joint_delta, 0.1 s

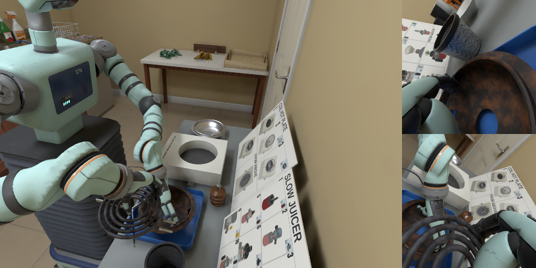R joints 39 72 -17 102 124 -87 -6, 487 -304 983, 0 2 -100, 49 87 1, 57, tips 13 5 105, 18 78 107, 3 70 106. L joints 65 -1 -62 66 44 -70 44, 492 -178 797, 15 10 -98, -63 78 -1, 81, tips 11 29 90, 17 -109 90, 4 -109 92. Torso joints 237. Camera 679 -607 1398, -16 82 -55, 98 22 3

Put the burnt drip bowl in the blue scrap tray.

R500501500500500499501485t500513500i499492501m500499500 L500501487487496524499500t504517479i502492494m497482487
